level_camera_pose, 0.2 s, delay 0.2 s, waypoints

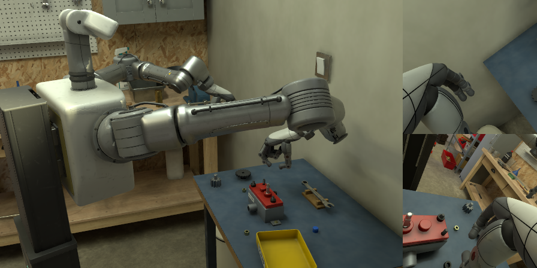R 219 581 1146, -6 100 3, -90 -7 43, 11, tips 16 31 122, 18 70 123, 7 47 78, -11 43 70. L 69 510 1415, 0 100 0, -96 0 -26, 67, tips 12 -9 134, 26 -92 136, 6 -93 136, -11 -44 71. Base. Camera 692, -1 37 93, 100 4 0
R555645536494600503410493543011t500500500i500500500m500500500r500500500 L517627604500600500404500474067t500500500i500500500m500500500r500500500 B500500500

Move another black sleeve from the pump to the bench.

R550638519493600498403493477011i500498500m500501501r500500501 L517627604500600500404500472067
